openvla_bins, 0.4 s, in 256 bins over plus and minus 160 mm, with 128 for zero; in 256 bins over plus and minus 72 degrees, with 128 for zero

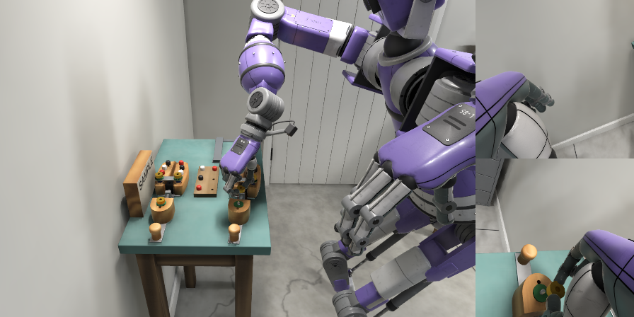R 5 83 815, 0 85 53, -69 38 -61, 6, tips 18 32 106, 18 61 108, 7 44 63, -10 43 56. L 171 68 353, 0 85 52, 99 -9 14, 96, tips 15 12 123, 21 -106 124, 4 -106 125, -13 -107 122. Base. Camera 573, 0 -85 -52

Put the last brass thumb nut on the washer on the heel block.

127 143 131 128 125 126 0 128 128 128 128 128 128 128 129 127 128 128 128 128 128 128 128 128 128 255 128 128 128 128 128 128 128 128 128 128 128 128 128 128 128
